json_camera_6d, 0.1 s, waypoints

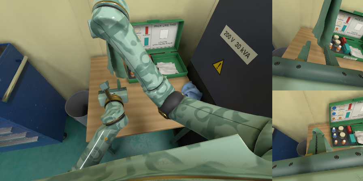R -102 -222 457, -23 -34 91, 96 -22 16, 2. L -107 -35 568, -18 -62 77, 98 -15 11, 39. Base. Head -11 56. Camera 688, 0 -56 -83
{"right": {"position": [-0.102, -0.222, 0.457], "rotation": [-0.150, -0.915, -0.376, 0.962, -0.223, 0.159], "gripper": 0.002}, "left": {"position": [-0.107, -0.035, 0.568], "rotation": [-0.047, -0.773, -0.632, 0.983, -0.148, 0.107], "gripper": 0.039}, "base": [0.000, 0.000, 0.000], "head": [-0.199, 0.980]}

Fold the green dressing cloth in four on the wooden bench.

{"right": {"position": [-0.103, -0.222, 0.457], "rotation": [-0.150, -0.915, -0.376, 0.962, -0.223, 0.159], "gripper": 0.004}, "left": {"position": [-0.107, -0.037, 0.570], "rotation": [-0.048, -0.773, -0.633, 0.983, -0.148, 0.107], "gripper": 0.036}, "base": [0.000, 0.000, 0.001], "head": [-0.182, 0.978]}
